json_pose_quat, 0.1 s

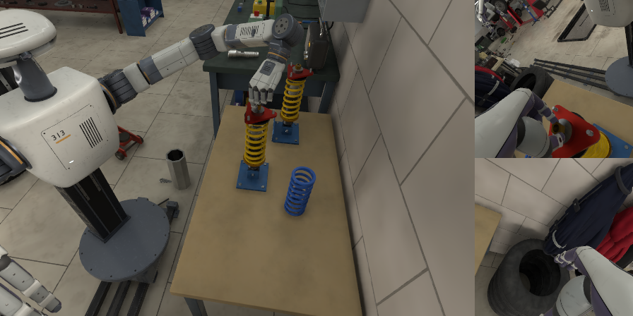R 547 -302 494, 0 0 -100, 100 0 0, 96, tips 15 -12 123, 21 106 124, 4 106 125, -13 107 122, -28 104 102. L 540 369 355, 0 0 -100, 11 99 0, 5, tips 15 -33 124, 16 -61 125, 7 -45 63, -10 -43 56, -22 -42 51. Base. Camera 838 -258 840, -35 59 -73, 86 52 0
{"right": {"position": [0.547, -0.302, 0.494], "rotation": [0.000, -0.707, -0.707, 0.001], "gripper": 0.096, "thumb": [0.015, -0.012, 0.123], "index": [0.021, 0.106, 0.124], "middle": [0.004, 0.106, 0.125], "ring": [-0.013, 0.107, 0.122], "little": [-0.028, 0.104, 0.102]}, "left": {"position": [0.540, 0.369, 0.355], "rotation": [0.001, 0.053, 0.999, -0.002], "gripper": 0.005, "thumb": [0.015, -0.033, 0.124], "index": [0.016, -0.061, 0.125], "middle": [0.007, -0.045, 0.063], "ring": [-0.010, -0.043, 0.056], "little": [-0.022, -0.042, 0.051]}, "base": [0.000, 0.000, 0.000]}

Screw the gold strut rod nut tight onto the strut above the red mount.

{"right": {"position": [0.546, -0.303, 0.494], "rotation": [0.000, -0.707, -0.707, 0.000]}, "left": {"position": [0.539, 0.369, 0.356], "rotation": [0.001, 0.088, 0.996, 0.002], "gripper": 0.000, "thumb": [0.017, -0.054, 0.116], "index": [0.019, -0.039, 0.116], "ring": [-0.010, -0.043, 0.055], "little": [-0.021, -0.042, 0.051]}}
